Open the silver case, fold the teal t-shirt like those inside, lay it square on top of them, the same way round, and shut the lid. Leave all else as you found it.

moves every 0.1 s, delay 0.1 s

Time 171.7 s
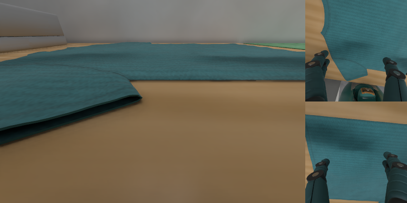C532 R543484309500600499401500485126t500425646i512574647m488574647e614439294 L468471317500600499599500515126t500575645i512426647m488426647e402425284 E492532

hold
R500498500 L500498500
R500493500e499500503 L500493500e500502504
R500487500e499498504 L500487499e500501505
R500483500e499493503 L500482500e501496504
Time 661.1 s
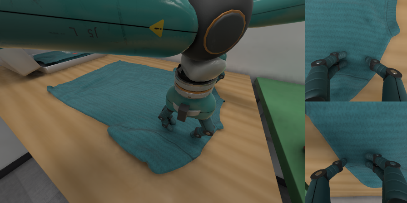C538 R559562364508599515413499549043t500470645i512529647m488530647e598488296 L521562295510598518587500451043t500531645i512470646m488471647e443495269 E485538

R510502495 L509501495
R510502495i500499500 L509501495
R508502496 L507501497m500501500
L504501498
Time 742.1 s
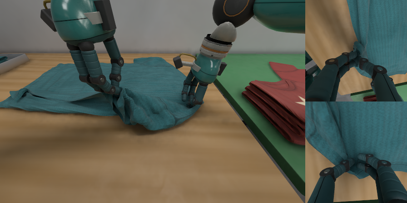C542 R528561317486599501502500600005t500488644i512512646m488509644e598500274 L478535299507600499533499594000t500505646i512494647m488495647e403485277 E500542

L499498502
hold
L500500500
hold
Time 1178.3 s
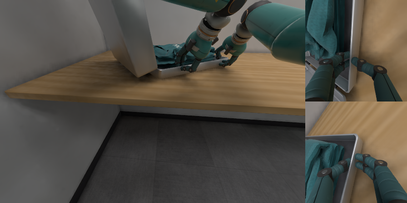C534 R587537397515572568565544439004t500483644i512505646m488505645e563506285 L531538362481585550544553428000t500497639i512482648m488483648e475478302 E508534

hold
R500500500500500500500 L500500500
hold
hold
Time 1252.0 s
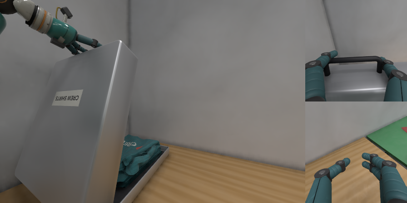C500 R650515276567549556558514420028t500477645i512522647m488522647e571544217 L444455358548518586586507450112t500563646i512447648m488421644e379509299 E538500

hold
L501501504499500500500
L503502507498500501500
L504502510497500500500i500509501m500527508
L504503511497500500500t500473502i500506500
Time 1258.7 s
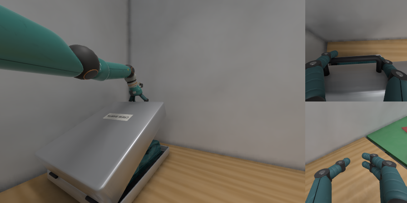C500 R650516276567549556558514420028t500477645i512522647m488522647e571544216 L481509429527584546584503446110t500561647i512448648m488419643e449474330 E538500

Le517487496
Le519486495
Le520485495
L498502498
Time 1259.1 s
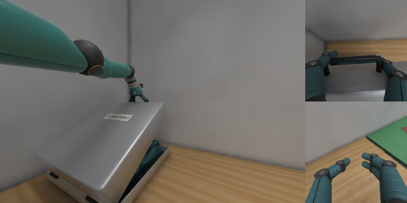C500 R650515276567548556558514420028t500477645i512522647m488522647e570544216 L481510429527584546584503446110t500561647i512449648m488419643e454470328 E538500

Le502502502
Lt500478502i500511501m500526509
hold
hold
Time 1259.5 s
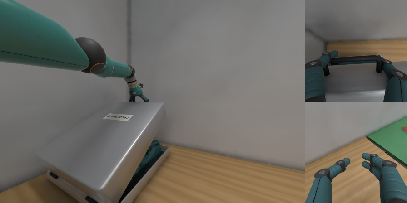C500 R650516276567549556558514420028t500477645i512522647m488522647e571544216 L481510429527584546584503446110t500561647i512449648m488419642e454470328 E538500

hold
L497503498t500479502i500510501m500525509e506495498 B500500499
L496503498e509492497 B500501498
L495503497e509493498 B500501498
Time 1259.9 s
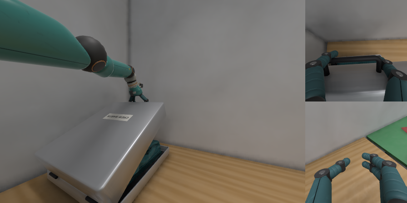C500 R650516276567549556558514420028t500477645i512522647m488522647e571544216 L481509429527584546584503446110t500561647i512449648m488418642e455468328 E538500

Le507495498 B500501498
Le504497499
L498504498e502499500
Le502500500
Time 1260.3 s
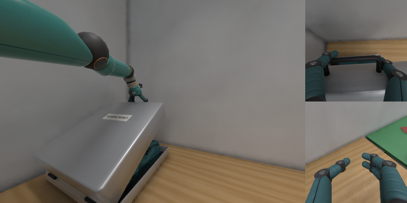C500 R650516276567549556558514420028t500477645i512522647m488522647e571545216 L480510429527584547584503446110t500561647i512449648m488418643e456467327 E538500

Lt500480502i500509500m500524508e502500500
Le502500500
Le502500501
Lt500482502i500507501e502500501
Li500506501m500523508e503499500
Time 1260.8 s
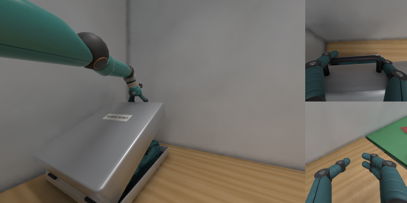C500 R650516276567549556558514420028t500477645i512522647m488522647e571545216 L480510429527584547584503446110t500561647i512449648m488418642e456467327 E538500

Lt500483502m500522508e503499500
Lt500482502i500507501e502499500
L499499499500500500500
hold
L500499499t500481502i500508501m500523508
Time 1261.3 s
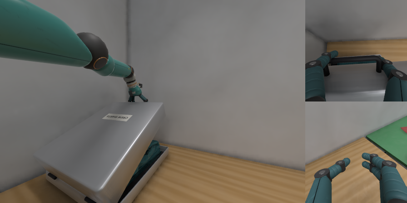C500 R650516276567549556558514420028t500477645i512522647m488522647e571545216 L480509429527584547584503446111t500561647i512449648m488419642e456468328 E538500

L500499499
B500501500
L501500498
B500502500
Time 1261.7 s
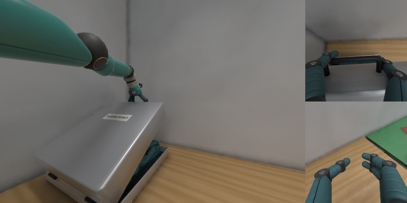C500 R650515276567549556558514420028t500477645i512522647m488522647e571544216 L480509429527584547584503446110t500561647i512450648m488419643e457467327 E538500

L501500499
L501500499
hold
hold
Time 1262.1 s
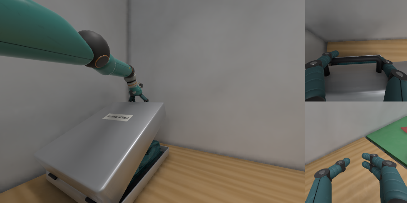C500 R650516276567549556558514420028t500477645i512522647m488522647e571544216 L481509429527584547584503447110t500561647i512450648m488419643e457466327 E538500

hold
hold
L500500500
hold
R500500500 L500499501
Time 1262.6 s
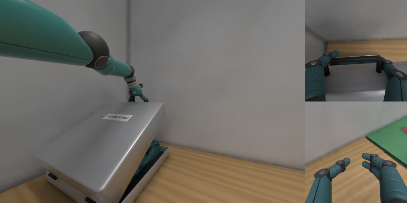C500 R650516276567549556558514420028t500477645i512522647m488522647e571544216 L481509429527584547584503446110t500561647i512450649m488419643e457467328 E538500

L500498501e488511504
L500498501i500505500e484513505
L500498500501500499500t500481502i500503500e483514504
Lt500482502i500501500m500522508e485511503
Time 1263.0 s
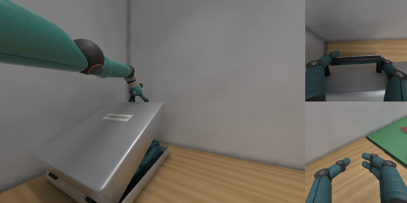C500 R651515276567549556558514420028t500477645i512522647m488522647e571544217 L481509429527584547584503446109t500562647i512452649m488419643e451473329 E538500

L500497499t500484502i500500501m500521508
L500498499500500500500t500485502i500498500m500519507
L500498500t500486502
Lt500483502i500501500m500520508
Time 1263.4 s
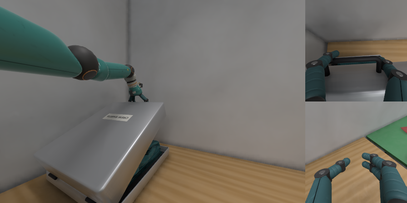C500 R651516276567549556558514420028t500477645i512522647m488522647e571544216 L481509429527584547584503446110t500562647i512451649m488419643e448474330 E538500

Lt500481502i500503500m500522508
L500498500i500502500
L498497500t500482502 B500501499
L495497499500499500500t500484502i500500501m500521508 B500501496
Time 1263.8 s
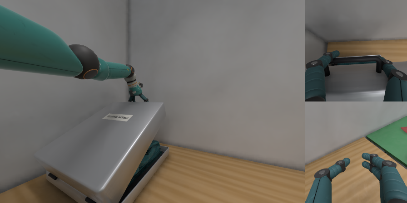C500 R651516276567549556558514420028t500477645i512522647m488522647e571544217 L480509428527584547584503446109t500562647i512452649m488419643e448474330 E538500

L492498499t500485502i500499500m500520507 B499502494
L489498499501498499500 B499503492
L487498498501498499500t500482502i500502500m500521508 B499504489
L483498498500497500500t500480502i500503500m500522508 B499505487
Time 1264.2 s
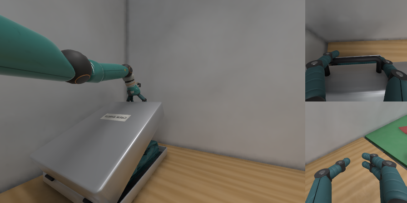C500 R651516276567549556558514420028t500477645i512522647m488522647e571544217 L475509428525584548586503449110t500562647i512452649m488419643e439479330 E538500

L482498497500497500500 B499506485
L479498497500496499500t500481502i500501500 B499507484
L477498496500496499500t500483502m500521507 B499507482
L475498496500496500500t500484502i500499500m500520507 B499508480
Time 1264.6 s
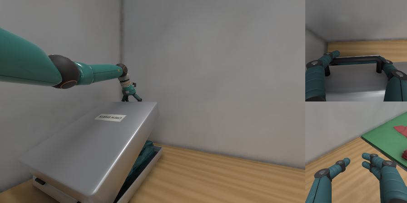C500 R651516276567549557558514420028t500477645i512522647m488522647e571544217 L468509426523584549588503453109t500562647i512452649m488419643e430482330 E538500

L473498495500495500500 B498508479
L473498494500495499500t500484503i500498500m500517507e475507495 B498509478
L472498493500495499500 B498509477
L471498493500495500500t500484502 B499509477
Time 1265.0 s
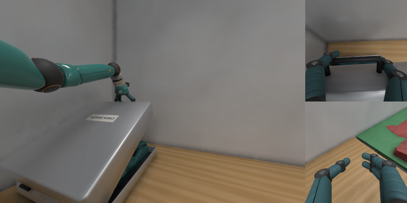C500 R651516276567549557558514420028t500477645i512522647m488522647e571544217 L457509423520584550591503459111t500563647i512452649m488419643e419485328 E538500

L470498493500495500500t500482502i500499500m500518507 B499509477
R500500500 L470498492500495499500 B498509476
L470497491500495499500 B498509476
L471497491500495500500t500481503i500501500 B498509476
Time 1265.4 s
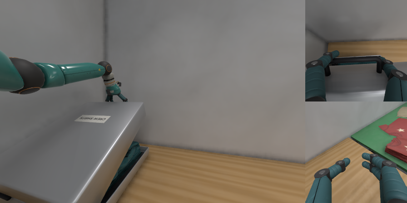C500 R651516276567549557558514420028t500477645i512522647m488522647e571544217 L444509418516584552594503466111t500563647i512451649m488420643e407485323 E538500

L472497491500495500500m500518507 B498509477
L473498491500495499500 B499509478
L475497491500496499500t500480502 B499508480
L476497492500496500500 B499507481
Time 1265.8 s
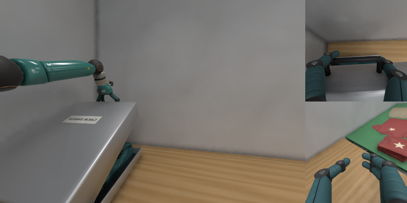C500 R650516276567549557558514420028t500477645i512522647m488522647e571544217 L434509413512584552596503472111t500563647i512452649m488420643e397483318 E538500

L478497492500496500500 B498507482
L479497493500496499500 B498507483
L481497494501497499500t500482502 B499506485
L484497495501497500500 B500505488
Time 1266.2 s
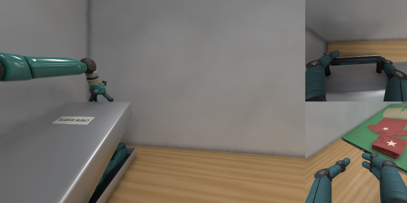C500 R651516276567549557558514420028t500477645i512522647m488522647e571545217 L427509410510584553597503477110t500563647i512452649m488419643e391481313 E538500

L488497496 B499504490
L490497497500499499500t500483502i500499499m500518506 B499503492
L492496498500499499500i500502500m500517506 B500502494
L495497500
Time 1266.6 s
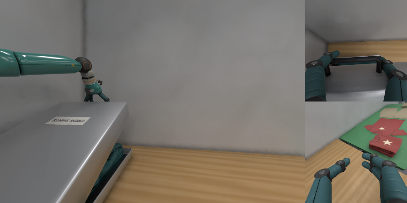C500 R651516276567549556558514420028t500477645i512522647m488522647e571545217 L424509408508584553598503479110t500563647i512452649m488420643e388479311 E538500

Lt500485502i500501500m500516506
L498497502i500499500
Lm500515506
Lt500486502i500498500m500514506
hold
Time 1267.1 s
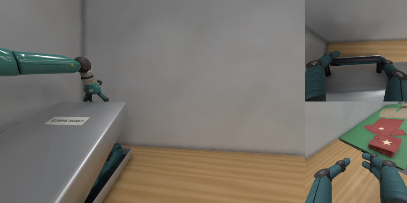C500 R651516276567549556558514420028t500477645i512522647m488522647e571544217 L423509408508584553598503479111t500563647i512451649m488419643e387478311 E538500

Lt500484502
hold
L498498501
Lt500486502
hold
L500501501500500500500t500478502i500505500m500520507
L500503502499500500500t500469501i500512500m500526508
L500505504498500499500t500469501i500512500m500527508
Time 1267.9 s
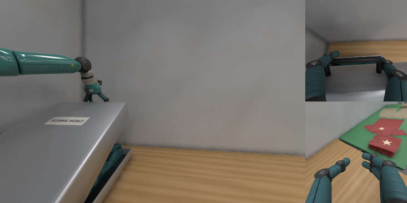C500 R651516276567549556558514420028t500477645i512522647m488522647e571544217 L424510408508584553598504479107t500561647i512456649m488419643e388479312 E538500

L499508505497500500500t500470499i500510498m500531509
L499510506497500500500t500477500i500501499m500527509
L499513507497500500500t500485501i500493500m500522509
L499514507496500500500t500491501i500487500m500518507
